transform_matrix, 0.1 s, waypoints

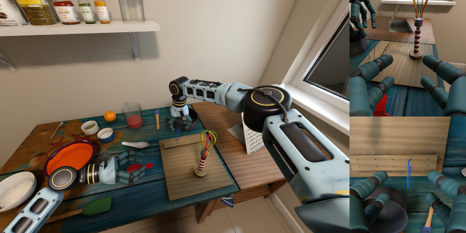R 602 -146 920, 0 0 -100, 0 100 0, 54, tips 19 -35 131, 19 35 131, -19 35 131, -19 -35 131. L 415 49 937, 15 -96 -26, -99 -15 0, 40, tips 18 28 131, 19 -28 131, -19 -28 131, -19 28 131. Base. Camera 137 -18 1389, 74 -17 -65, -22 -97 0
right matrix: -1.000 -0.001 0.000 0.602 -0.001 1.000 0.002 -0.146 0.000 0.002 -1.000 0.920; gripper: 0.054; thumb: 0.019 -0.035 0.131; index: 0.019 0.035 0.131; middle: -0.019 0.035 0.131; ring: -0.019 -0.035 0.131
left matrix: 0.039 -0.988 0.146 0.415 -0.253 -0.151 -0.956 0.049 0.967 0.000 -0.256 0.937; gripper: 0.040; thumb: 0.018 0.028 0.131; index: 0.019 -0.028 0.131; middle: -0.019 -0.028 0.131; ring: -0.019 0.028 0.131
base: 0.000 0.000 0.000

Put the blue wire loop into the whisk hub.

right matrix: -1.000 -0.001 0.000 0.602 -0.001 1.000 0.002 -0.146 0.000 0.002 -1.000 0.917; gripper: 0.052; thumb: 0.019 -0.033 0.131; index: 0.019 0.033 0.131; middle: -0.019 0.032 0.131; ring: -0.019 -0.033 0.131
left matrix: 0.038 -0.988 0.148 0.415 -0.250 -0.153 -0.956 0.048 0.967 0.000 -0.253 0.937; thumb: 0.018 0.028 0.130; index: 0.019 -0.029 0.130
